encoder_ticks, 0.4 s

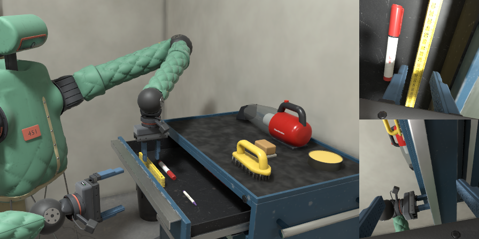R joints 37 77 -53 141 -138 -1 -61, 556 -159 83, 47 88 0, 0 0 -100, 110. L joints 117 46 -112 136 102 -76 40, 522 126 63, 0 0 -100, -71 -70 -1, 36. Torso joints 521. Camera 1030 -964 606, -33 89 -32, 93 35 2
2471,2921,1439,3658,478,2033,1354,110,3385,2569,773,3593,3203,1187,2499,36,521

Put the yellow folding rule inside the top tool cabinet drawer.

2472,2921,1438,3657,478,2033,1354,110,3458,2578,831,3565,3321,1126,2460,75,521
